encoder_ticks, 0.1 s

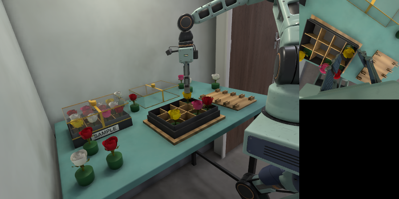R joints 69 48 91 117 -51 72 7, 427 -24 128, 0 2 -100, 58 -82 -1, 64. Torso joints 295. Base. Camera -42 590 371, 73 -58 -35, -66 -75 -12
2837,2596,3085,3382,1472,2870,2125,64,295,0,0,2048

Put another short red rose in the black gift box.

2803,2586,3111,3308,1503,2934,2103,64,295,0,0,2048
